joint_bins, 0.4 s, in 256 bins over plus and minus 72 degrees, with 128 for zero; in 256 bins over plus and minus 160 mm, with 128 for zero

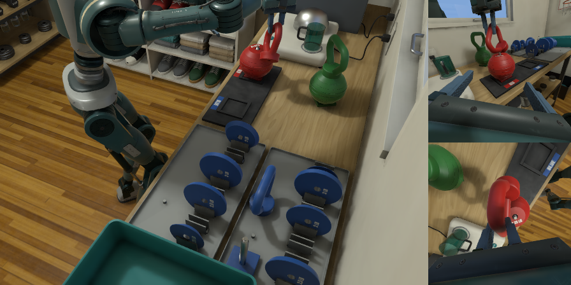R joints 98 25 -91 58 95 -95 -46, 602 -195 1071, 1 1 -100, -98 18 -1, 25. L joints 53 37 -68 72 -25 51 -120, 546 55 972, 12 -99 -10, -94 -8 -35, 110. Torso joints 434. Base. Camera -68 -1176 1712, 28 63 -72, 91 -40 0

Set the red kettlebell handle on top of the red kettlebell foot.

135 131 128 136 132 123 126 111 128 128 128 127 128 128 128 255 129 128 128 128
